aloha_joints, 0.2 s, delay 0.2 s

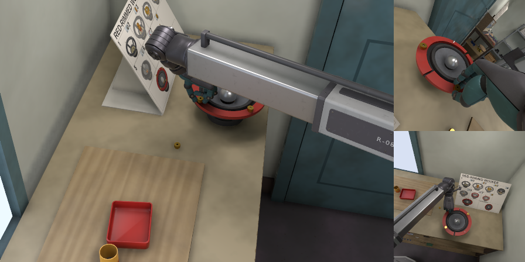R joints 12 85 316 -26 -112 134, 733 -239 115, -1 -1 -100, -87 -50 1, 12, tips 15 33 122, 24 61 123, 6 60 123, -8 32 78, -18 32 70. Torso joints 703. Base. Camera 383 818 1059, 23 -68 -70, -92 -37 7
[0.215, 1.484, 0.316, -0.460, -1.962, 2.336, 0.13, 0.015, 0.033, 0.122, 0.024, 0.061, 0.123, 0.006, 0.060, 0.123, -0.008, 0.032, 0.078, -0.018, 0.032, 0.070, 0.703, 0.000, 0.000, 0.000]

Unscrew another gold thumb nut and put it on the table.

[0.199, 1.481, 0.297, -0.533, -1.873, 2.169, 0.00, 0.017, 0.050, 0.116, 0.022, 0.055, 0.121, 0.006, 0.052, 0.120, -0.008, 0.030, 0.073, -0.016, 0.031, 0.065, 0.703, 0.000, 0.000, 0.000]
